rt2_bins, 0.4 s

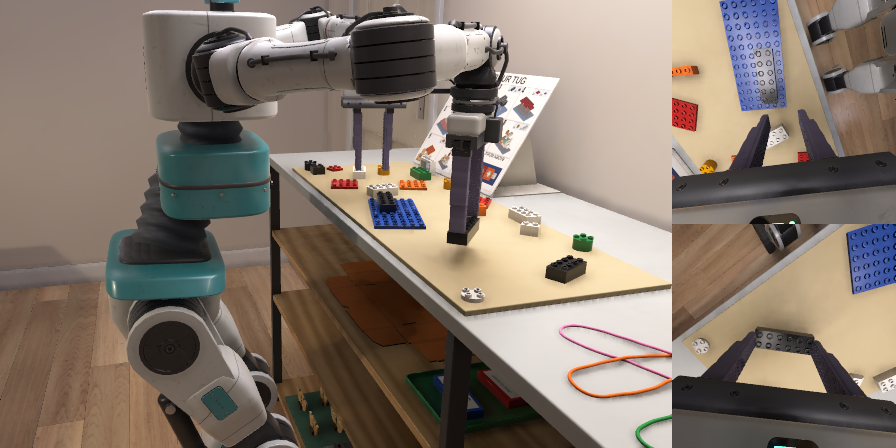R 403 -311 936, 0 0 -100, 65 76 0, 88. L 375 43 952, 0 -1 -100, -97 23 -1, 46. Base. Camera -69 -1141 1204, 28 91 -29, 96 -29 1

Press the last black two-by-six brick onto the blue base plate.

0 133 221 134 128 128 164 100 118 221 131 129 128 145 164 128 128 128
